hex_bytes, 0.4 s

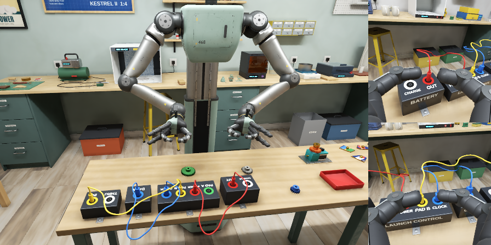R -37 423 720, -3 17 -99, -100 -6 2, 19, tips 0 -19 129, 23 100 131, 0 17 130, -23 103 129. L 238 418 749, -31 5 -95, -95 -4 31, 20, tips 0 20 129, 23 -102 129, 0 -18 130, -23 -103 129. Base. Camera 631, 0 43 91, 100 0 0

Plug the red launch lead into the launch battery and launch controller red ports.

7F57FB7F4800800800D978008008008008008008008008008008008007FA80A801800800800D92800800800800800800800800800800800800800800800
